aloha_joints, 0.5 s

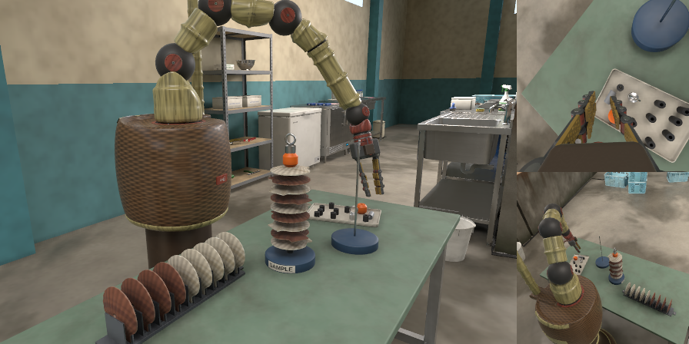R joints -34 38 49 59 -32 28 117, 632 327 108, 27 -11 -96, -79 -59 -16, 30. Torso joints 373. Base. Camera 880 -990 490, -46 85 -24, 88 47 -2
[-0.598, 0.670, 0.857, 1.023, -0.564, 0.481, 2.039, 0.23, 0.373, 0.000, 0.000, 0.000]

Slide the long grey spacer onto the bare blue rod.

[-0.485, 0.720, 0.759, 1.062, -0.024, 0.486, 1.751, 0.23, 0.373, 0.000, 0.000, 0.000]
